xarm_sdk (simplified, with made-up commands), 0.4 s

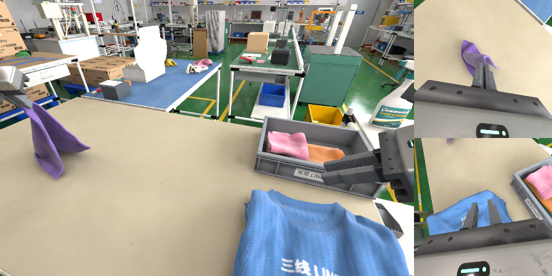R 423 -92 210, 19 73 -66, 97 -23 2, 22. L 399 653 234, 49 33 -81, 52 -85 -4, 3. Base. Head 20 34. Camera 123 30 447, 77 28 -57, 34 -94 0
right.set_servo_cartesian([422.7, -91.5, 210.4, 178.3, -48.8, 78.0])
right.set_gripper_position(173)
left.set_servo_cartesian([398.5, 653.1, 234.2, -177.3, -36.0, 29.8])
left.set_gripper_position(20)
base.move(0.0, 0.0, 0.0)
head.move(20.1, 34.4)

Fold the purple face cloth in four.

right.set_servo_cartesian([421.4, -83.1, 209.1, 177.8, -50.4, 77.9])
left.set_servo_cartesian([401.1, 604.1, 273.8, -177.7, -32.2, 27.5])
left.set_gripper_position(0)
base.move(0.1, 0.0, 0.0)
